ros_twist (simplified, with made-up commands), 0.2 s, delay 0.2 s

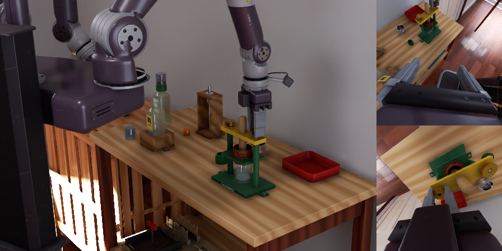R 422 -347 185, 4 -1 -100, 61 79 2, 27. L 282 8 285, 17 -66 -73, -98 -18 -7, 94. Base. Camera -991 -1099 813, 77 53 -36, 56 -83 -3

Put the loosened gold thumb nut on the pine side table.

right_twist: {linear: {x: 0.000, y: 0.000, z: 0.060}, angular: {x: 0.00, y: 0.00, z: 0.00}}
right_gripper: {position: 0.000}
left_twist: {linear: {x: 0.000, y: 0.000, z: 0.000}, angular: {x: 0.00, y: 0.00, z: 0.00}}
left_gripper: {position: 0.094}
cmd_vel: {linear: {x: 0.000, y: 0.000}, angular: {z: 0.00}}
